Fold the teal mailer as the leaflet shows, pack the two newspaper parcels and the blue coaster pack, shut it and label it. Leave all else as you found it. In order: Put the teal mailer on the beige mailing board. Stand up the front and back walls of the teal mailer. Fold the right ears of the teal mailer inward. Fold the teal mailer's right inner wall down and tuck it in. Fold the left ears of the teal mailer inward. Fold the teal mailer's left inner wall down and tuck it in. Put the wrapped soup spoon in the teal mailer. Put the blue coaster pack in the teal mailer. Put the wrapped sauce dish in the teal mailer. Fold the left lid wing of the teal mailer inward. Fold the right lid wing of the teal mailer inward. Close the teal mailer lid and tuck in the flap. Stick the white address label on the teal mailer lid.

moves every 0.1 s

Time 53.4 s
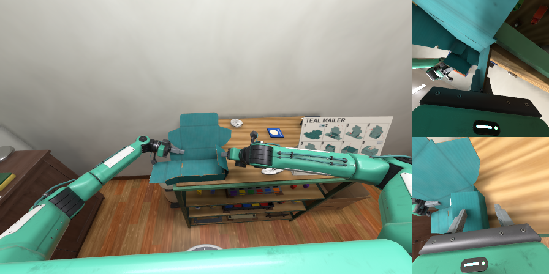C545 R528638351465577554592538506068e636589297 L471652368597523496495535593003e382621286

R485508502491496505500 L500499494513500501500
R486510503494497503500 L500499493515500501500
R486511504497498501500 L500499493514500500500
R487513504499500499496 L500500494512501500500
R488514505500500493500 L500500496509501500500
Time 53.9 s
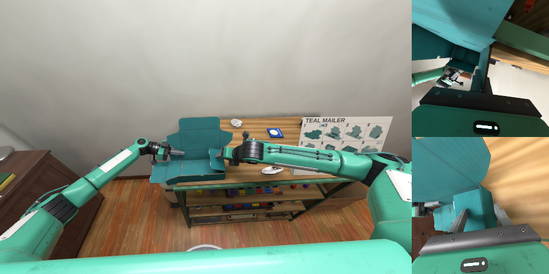C545 R521644353462580546591541506064e631592302 L471651365597526502494514599003e379622282

R490514506500500486493
R492513507501501479500e465500531 L499501499
R496513506502501476496e460495533 L499501499503500499500
R499513504502501477500e464497527 L499501498504500499500
R502514502501501482494 L499501498505501499500
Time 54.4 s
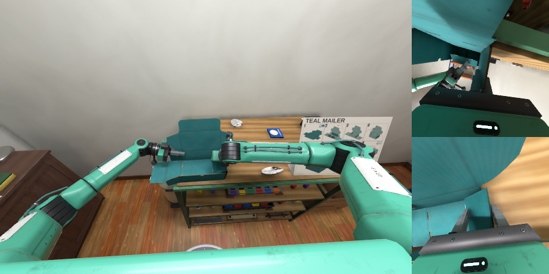C545 R519652356493587548600505506048e615592315 L471651365597525503494510599003e378623280

R504515500500500489500 L500501497506501500500
R505515500500500495490 L500501497506500500500
R506513500 L500501498505500500500
R506511499500500500488
R505507499
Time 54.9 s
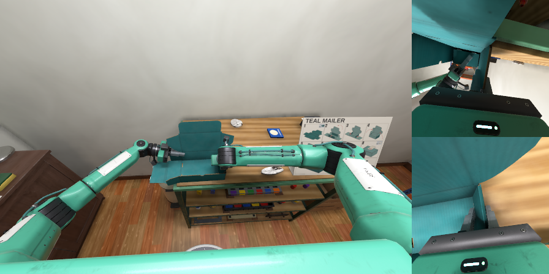C545 R521658356498588548600499506026e611595316 L472651364596526504494504600003e378623279

R506503500500500500489
R505499500
R504495500500501499491
R504493500
R502492500
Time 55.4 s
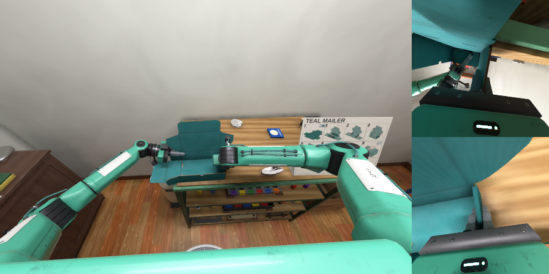C545 R522657356498588548600499506011e613595315 L472651364597523505494504600003e378624278

R501493500
R501495499501500500497
hold
hold
R500499500
